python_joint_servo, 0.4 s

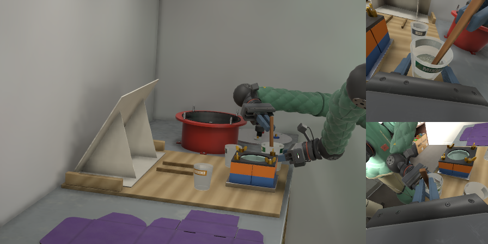R joints 85 87 -78 103 -21 88 -82, 595 -496 146, -18 91 -37, 98 20 0, 11. L joints 116 -15 -112 106 31 -72 -61, 600 -449 51, 82 -47 -32, -50 -87 0, 67. Torso joints 458. Base. Camera 1301 1446 576, -20 -96 -21, -98 19 7
right.servo_j([1.492, 1.511, -1.367, 1.791, -0.368, 1.536, -1.434])
right.gripper.move(0.011)
left.servo_j([2.032, -0.263, -1.953, 1.850, 0.538, -1.256, -1.056])
left.gripper.move(0.067)
torso.move(0.458)
base.move(0.000, 0.000, 0.000)

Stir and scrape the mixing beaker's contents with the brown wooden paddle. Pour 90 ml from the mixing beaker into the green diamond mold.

right.servo_j([1.481, 1.449, -1.353, 1.789, -0.385, 1.485, -1.408])
right.gripper.move(0.000)
left.servo_j([2.033, -0.263, -1.952, 1.852, 0.538, -1.258, -1.056])
left.gripper.move(0.064)
